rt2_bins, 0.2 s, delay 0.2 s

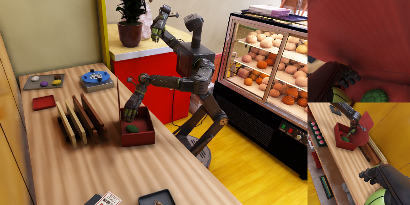R 233 -171 357, 5 4 -100, 66 74 6, 96, tips 15 -12 123, 21 106 124, 4 106 125, -13 107 122, -28 104 102. L 571 387 94, 1 0 -100, -79 -61 0, 71, tips 15 -4 124, 21 -89 125, 4 -90 126, -13 -90 122, -27 -89 109. Base. Camera 755 1400 820, -25 -81 -52, -96 28 3

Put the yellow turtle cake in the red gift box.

0 128 128 128 128 128 128 0 128 128 128 128 128 128 128 128 128 128 128 128 128 128 128 106 100 139 128 129 121 66 128 128 128 128 128 128 128 128 128 128 128 128 128 128 128 128 128 128
